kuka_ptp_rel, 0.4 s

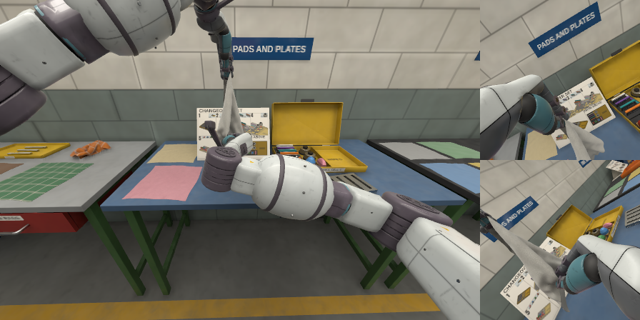R joints 105 25 -72 116 -4 -99 158, 824 47 1079, 86 46 -21, 48 -88 0, 0, tips 18 53 153, 30 62 155, 6 62 153. L joints 142 26 -73 77 67 -84 50, 904 47 1296, 18 -9 -98, -98 1 -18, 0, tips 20 -52 153, 34 -61 154, 7 -61 154. Torso joints 325. Base. Camera 257 0 1301, 88 0 -48, 0 -100 0

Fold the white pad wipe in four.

R: PTP_REL {A1 -0.80, A2 -0.48, A3 1.08, A4 0.17, A5 -0.36, A6 -0.37, A7 -1.13}
R: GRIP(0.3)
L: PTP_REL {A1 -0.21, A2 0.31, A3 0.17, A4 0.14, A5 0.40, A6 0.47, A7 -1.18}
